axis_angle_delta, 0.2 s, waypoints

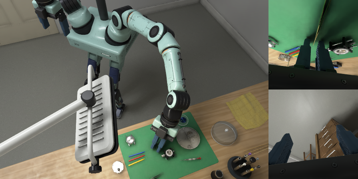R 295 34 270, 0 0 -100, 0 100 0, 94. L 493 582 22, 53 -8 -85, 14 99 0, 16. Camera 782 622 828, -51 -24 -82, -43 90 0

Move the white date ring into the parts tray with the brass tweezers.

right position: 0.0 0.0 0.0; rotation: -0.07 1.00 -0.05 0.2
left position: -0.1 0.1 -0.1; rotation: 0.07 1.00 0.04 1.0
